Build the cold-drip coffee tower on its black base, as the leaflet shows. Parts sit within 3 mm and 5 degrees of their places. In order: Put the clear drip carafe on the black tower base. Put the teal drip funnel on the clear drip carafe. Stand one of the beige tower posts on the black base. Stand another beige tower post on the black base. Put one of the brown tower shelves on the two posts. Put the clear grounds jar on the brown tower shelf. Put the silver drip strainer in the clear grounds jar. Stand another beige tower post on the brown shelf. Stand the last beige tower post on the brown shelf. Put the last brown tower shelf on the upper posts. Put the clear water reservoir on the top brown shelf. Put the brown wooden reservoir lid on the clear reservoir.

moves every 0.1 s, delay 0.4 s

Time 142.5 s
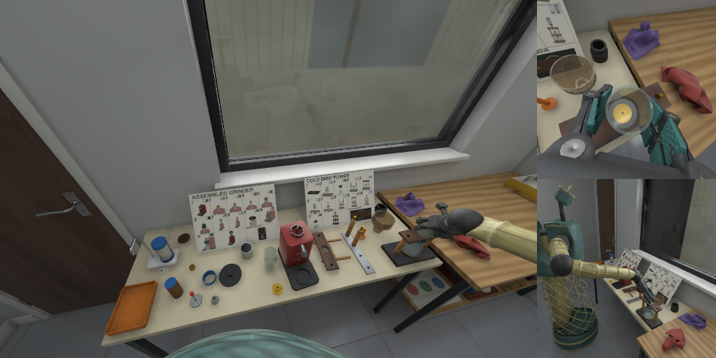C537 R675662373529580553588499453056e682573233

hold
hold
hold
R500499500500500500520
hold
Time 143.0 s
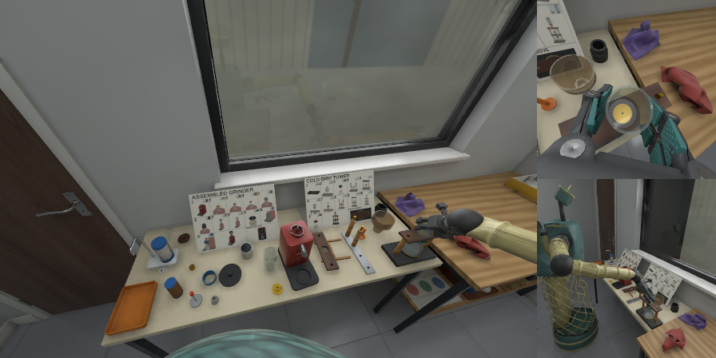C537 R675662373529580553588499453056e682573233

hold
hold
hold
hold
R497491495
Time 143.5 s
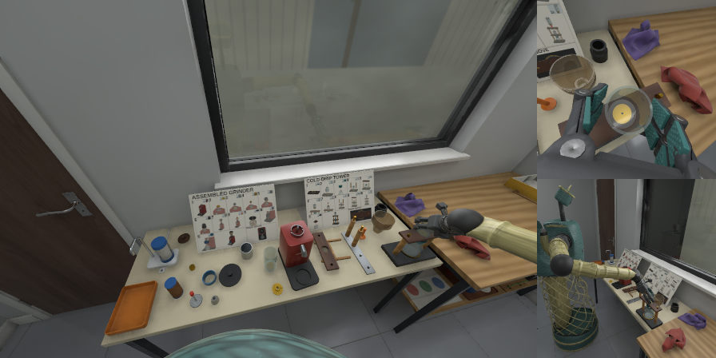C537 R675662373529580553588499453075e682573233

R494480491
R492471487
R488467487500499500462
R477468491500497500500
R465471496500494501500
R455475501500491501500
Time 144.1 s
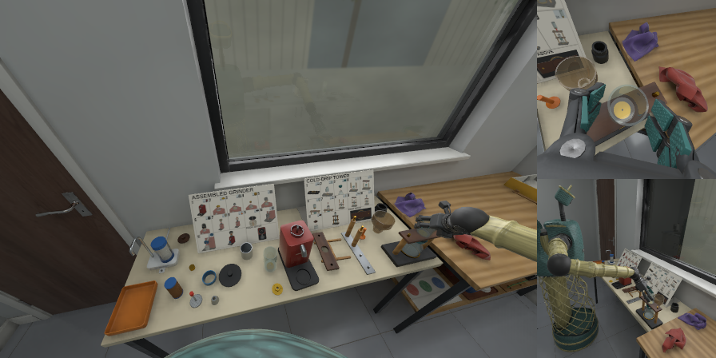C537 R673656371529580553588499453076e682572230

R450477504500489500500
R448478505500489500500
R448478504501489500500e498494512
R448478504501489501500e498494512
R448480503500489501500e497491516
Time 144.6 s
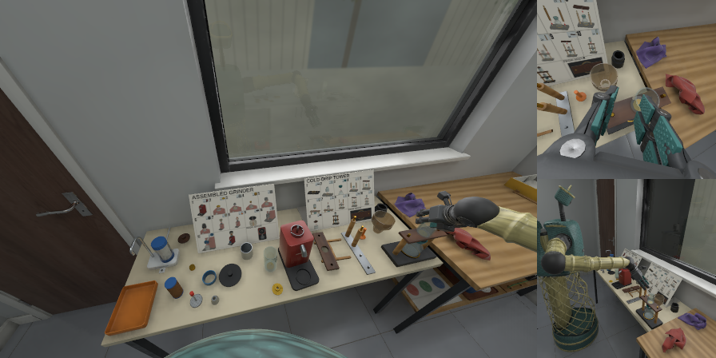C537 R657641368522580556593501462038e683569225

R447482503500489500500
R446486501501489500500
R445490498501489501500
R445493495501488501500
R445498493501488501500
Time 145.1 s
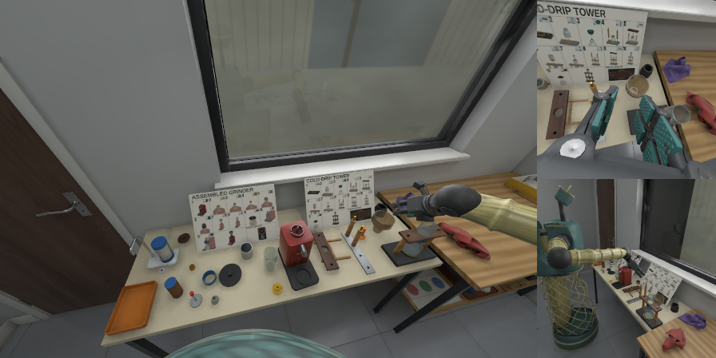C537 R629629370510579560598501482038e682564232

R445502492500488501500e494497523
R446506490500489501500e495501523
R447510487501489501500
R448514485501489501500
R449515484501489500500
